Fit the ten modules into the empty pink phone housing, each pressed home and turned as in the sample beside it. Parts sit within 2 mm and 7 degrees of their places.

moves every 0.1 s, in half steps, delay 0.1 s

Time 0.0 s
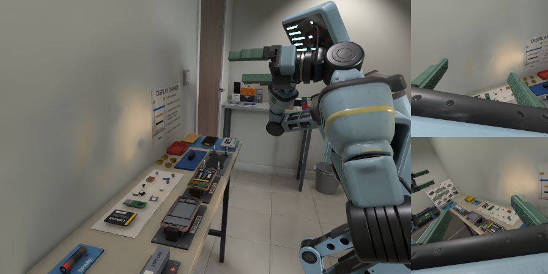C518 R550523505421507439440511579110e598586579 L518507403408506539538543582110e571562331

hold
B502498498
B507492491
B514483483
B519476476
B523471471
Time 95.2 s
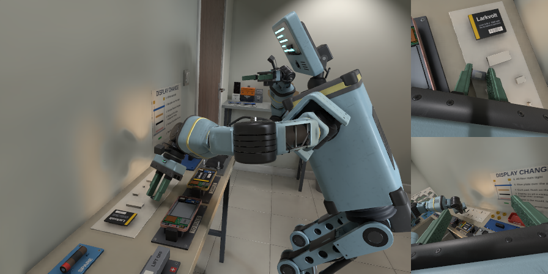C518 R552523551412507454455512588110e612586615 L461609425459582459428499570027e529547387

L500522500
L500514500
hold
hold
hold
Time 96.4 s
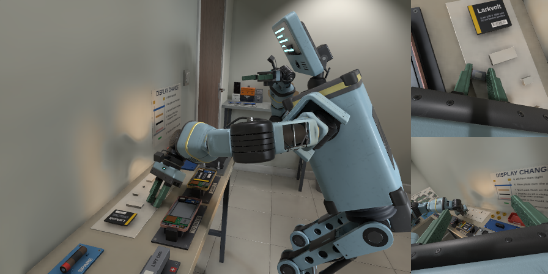C518 R552523551412507454455511588110e612586615 L461614425459582459428499570027e528548389

L500502500500500500507
hold
L500500500
hold
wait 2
L500490500
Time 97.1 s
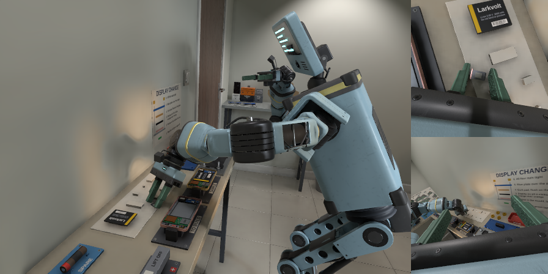C518 R552523551412507454455511588110e612586615 L461614425459582459428499570034e528548389

L500478500500502500500
L500470500502504500500
L500468500502510500489
L500478500502528498500
L498492502502544496500
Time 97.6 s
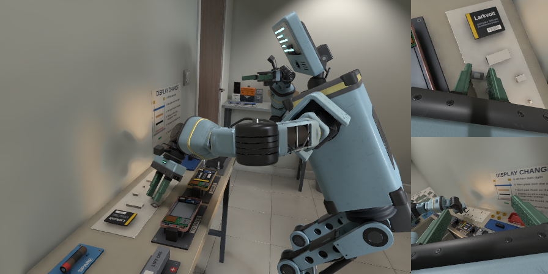C518 R552523551412507454455512588110e612586615 L461608425456582465436499577023e532549385

L498502502502554496500
L500502502502560496500
L500500502502562496500
L500500502500562496500e546538470
L502502502500562496500
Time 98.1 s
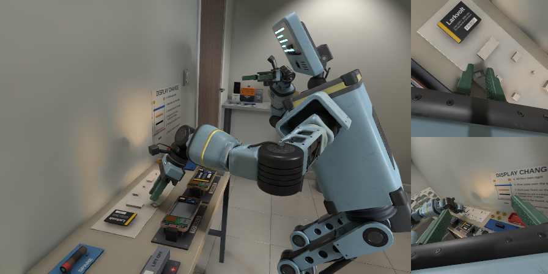C518 R552523551412507454455512588110e612586615 L461608425447585492485500599023e544560375

L502502502500562496500
L502500504500562496500
L502500504498562496500
L502500502498562496500
L504500502498562496500
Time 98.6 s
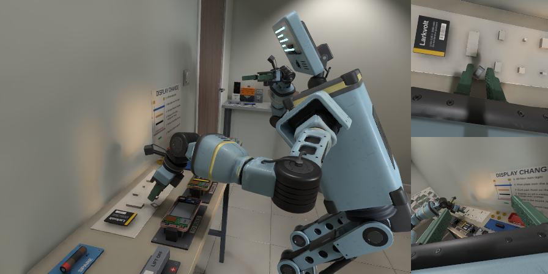C518 R552523551412507454455511588110e612586615 L461608426453586518536500593023e550565372

L504500502498556496500
L504502500498546498500
L502506500498528500500
L502510500498512500500
L500512500
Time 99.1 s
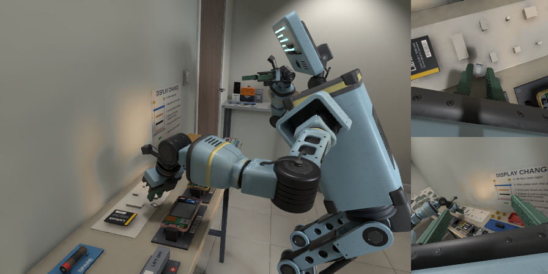C518 R552523551412507454455511588110e612586615 L462609426465588533570501572023e550565372

L500510500
L500506500
hold
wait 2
L500502500
L500504500
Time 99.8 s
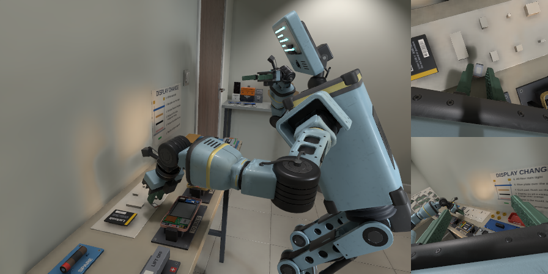C518 R552523551412507454455511588110e612586615 L462610426465588533570501571023e550565372

L500510500
L500514500502500500500e500490498
L500514500e498494500
L500514500
L498510500500500500500
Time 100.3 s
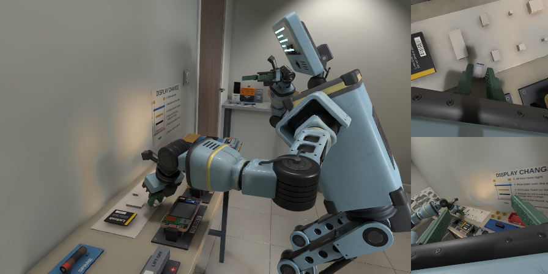C518 R552523551412507454455512588110e612586615 L462613426466588533570500571023e550564372

hold
hold
L502502500
hold
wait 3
L500500500500500500490
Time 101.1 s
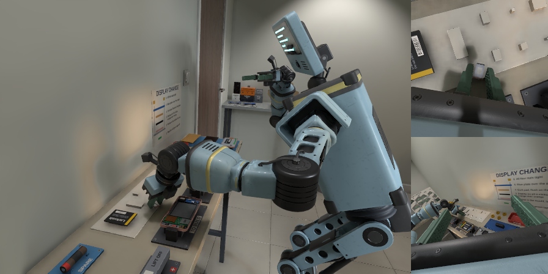C518 R552523551412507454455512588110e612586615 L462615426466588533570500571023e550565372

hold
hold
hold
L500496500500500500497
L500486500
L502466498500498500500
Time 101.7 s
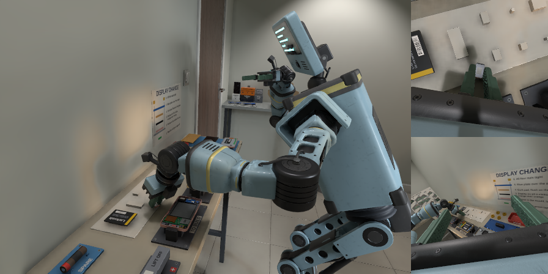C518 R552523551412507454455512588110e612586615 L462613426466588533570500571015e550565372

L504442496
L520436482500492500500
L544452458500482500500
L562474436500472500500
L572490426500468500500e586554480
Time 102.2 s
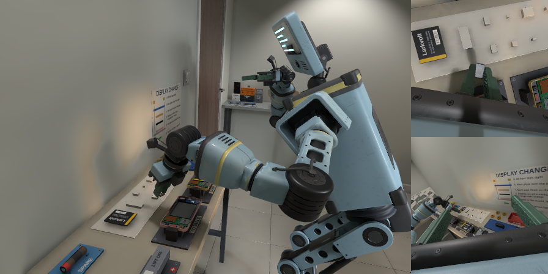C518 R552523551412507454455512588110e612586615 L469601420462588530563500578015e555569370

L578498424500466500500
L580500422500466498500
L578500424500466498500
L576502426498468500500
L562502438498474500500
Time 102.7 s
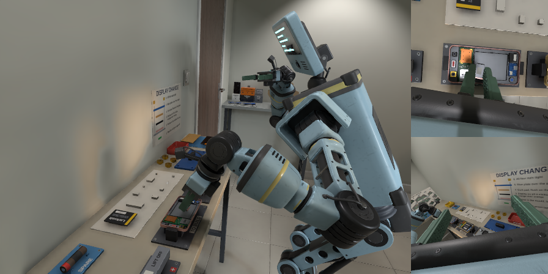C518 R552523551412507454455512588110e612586615 L490600399455588517535500594015e579583367

L540502462500484498500
L518512482500492498500
L506526494
L500528500
L500522500
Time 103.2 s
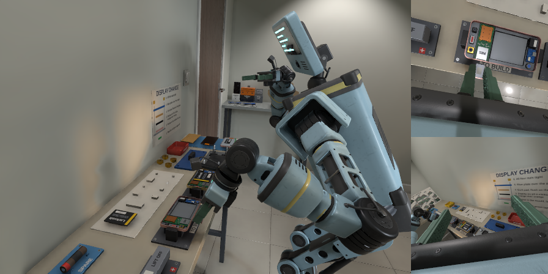C518 R552523551412507454455512588110e612586615 L497605392454588512525500597015e591589369

L500514500
hold
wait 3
L498500500
L496500502500498500500
L494500502
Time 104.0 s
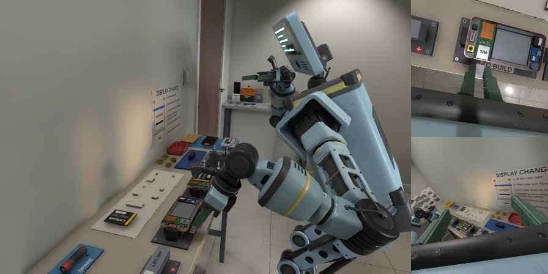C518 R552523551412507454455511588110e612586615 L497606392454588512525500597015e591589369

L492498502
L492500502
hold
L498500500
hold
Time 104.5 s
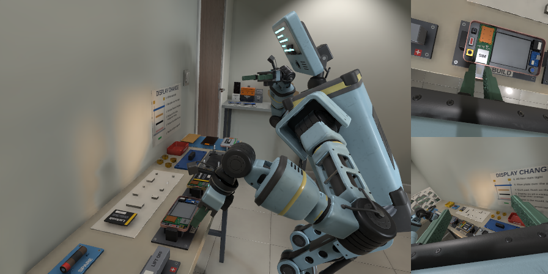C518 R552523551412507454455511588110e612586615 L496606392454588511524500597015e590589369

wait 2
L498500500
L494500502
L490500504
L488500504
L490500502
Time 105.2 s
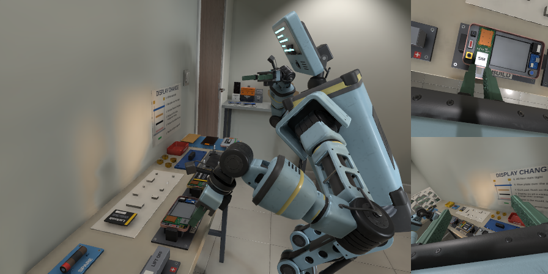C518 R552523551412507454455511588110e612586615 L494606393454588511524500597015e588588369

L492500500
hold
L500500500500500500508
hold
hold
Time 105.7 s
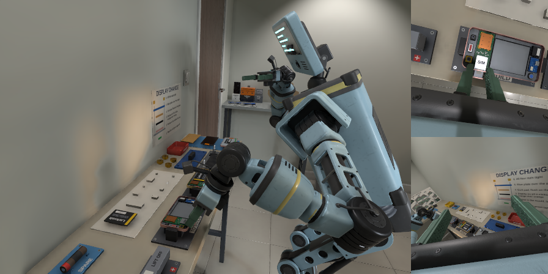C518 R552523551412507454455511588110e612586615 L493606393454588511524500597023e587588368

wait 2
L504502500
L510504498
L522508494
L530510492
L526508494
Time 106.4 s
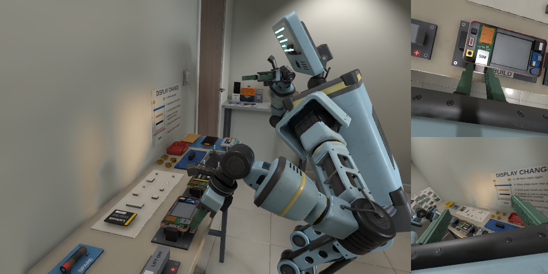C518 R552523551412507454455512588110e612586615 L496607392454588511524500597023e590589369

L516504498
L506502498
hold
hold
L500500500500500500486
hold
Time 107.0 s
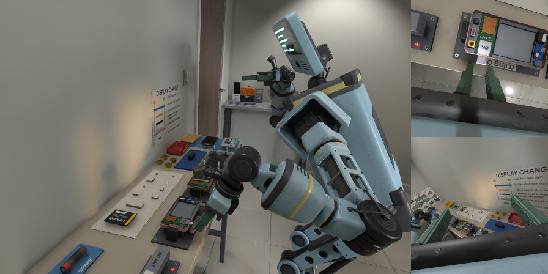C518 R552523551412507454455511588110e612586615 L499608391454588511524500597023e594590370

hold
hold
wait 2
L496500502
L490500504
L486500504
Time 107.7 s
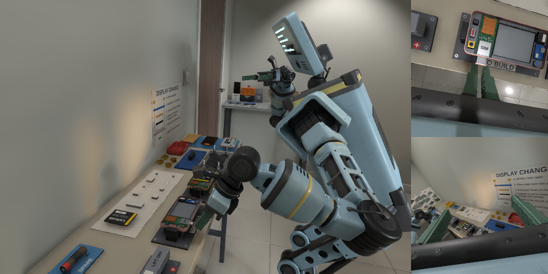C518 R552523551412507454455511588110e612586615 L498608392454588511524500597008e593590369

L484500502
L486500502
L490500504
L494500502
L494500502
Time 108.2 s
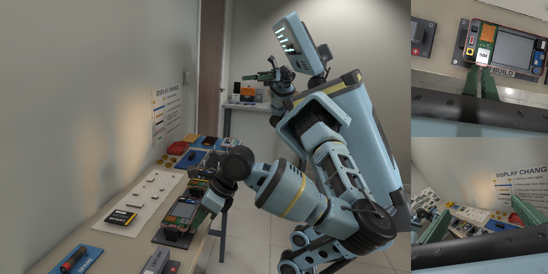C518 R552523551412507454455511588110e612586615 L496608392454588511524500597008e590589369

hold
hold
L502490500
L508476498
L506466498500496502500
L494464502500490502540
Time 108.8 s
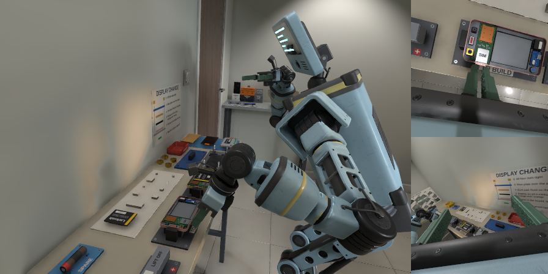C518 R552523551411507454455512588110e612586615 L496605392454588511524500597008e590588369

L466476508500474502540
L442490512500456502540
L428498514500444502540
L424500514500440502540
L424500514500438502528
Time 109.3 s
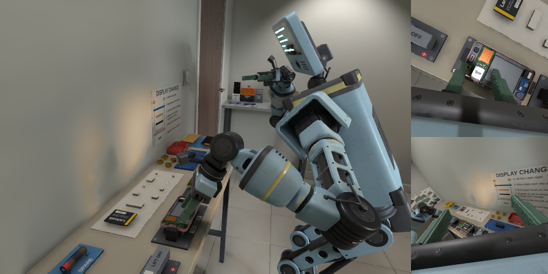C518 R552523551411507454455512588110e612586615 L484601395451587494488500599058e572581368

L426500514500438504500
L426500514498438504500
L426500514498438502500
L426500516498438502500
L426500516498438504500
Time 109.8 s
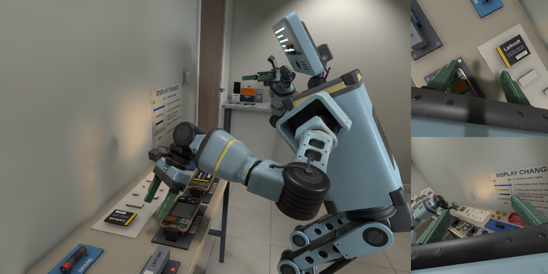C518 R552523551411507454455511589110e612586615 L465601398459586470440500580079e550566372

L428498516498438504500
L430498516498440502500e404420594
L436504516498448502500e414448600
L446514516498456502500e432472594
L466526510500474502500e458494562
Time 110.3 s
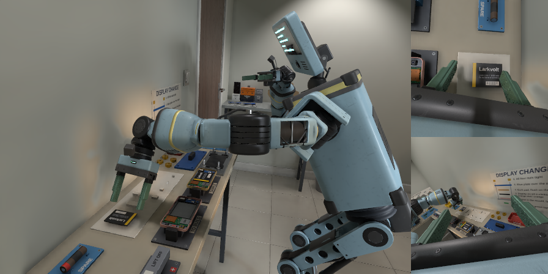C518 R552523551411507454455512589110e612586615 L446601402481585451407500537079e524543394

L488540502500490502500
L500534498
L500522500
L500510500
L500504500
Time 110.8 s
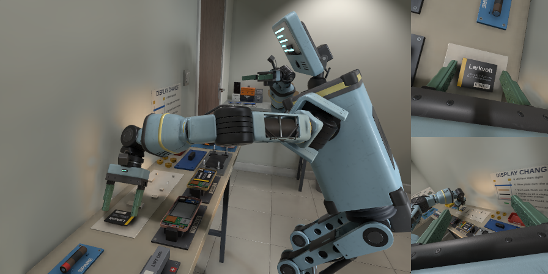C518 R552523551412507454455511588110e612586615 L442609404486585449403499525079e518543403

L500500500
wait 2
L500500500
L500502500
L500506500502500498500
L500510502
L500510502
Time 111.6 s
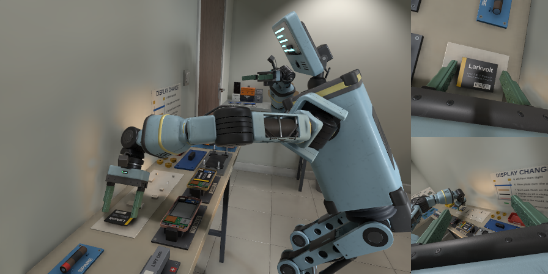C518 R552523551412507454455511588110e612586615 L442610404486585449403499525079e518544403

L500510500
L500508498
L500504500
hold
hold
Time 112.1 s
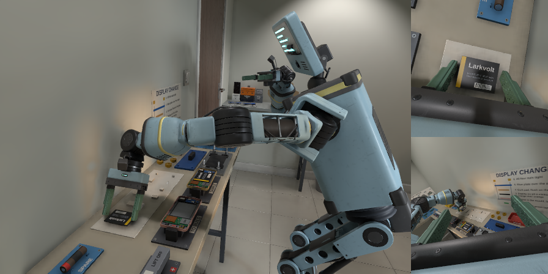C518 R552523551412507454455511588110e612586615 L442612404487585449403500525079e518544403

L500500500500500500489
hold
hold
hold
L500494500500500500496
L500484500
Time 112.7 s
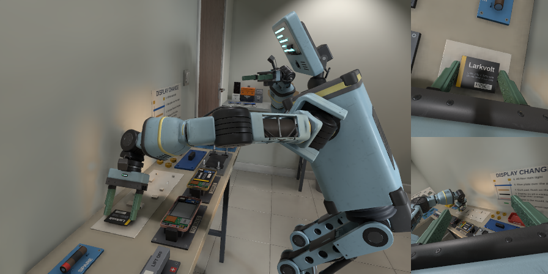C518 R552523551412507454455511588110e612586615 L442612404487585449403500525071e518544404

L504466500500504500500
L510446500500510500500
L522446502500524500500
L540466502500542500500
L552486504500554500500
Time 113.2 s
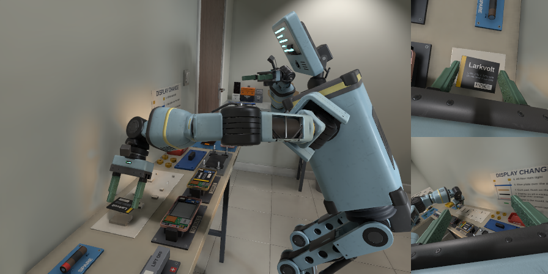C518 R552523551412507454455512588110e612586615 L447601404477585453410499543071e526542393

L554496506500558498500
L554500508500558498500
L556502508500560500500e578584436
L558500508500560500500
L558500506500560500500
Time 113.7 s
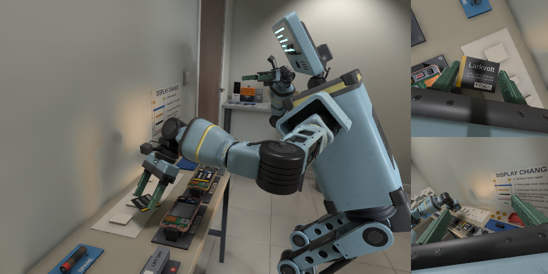C518 R552523551412507454455511588110e612586615 L462600406455585471446500584071e546562374

L556500508500560500500
L556500508500560500500
L558500508500560500500
L558500508500560500500
L554502508500556498500e566534492
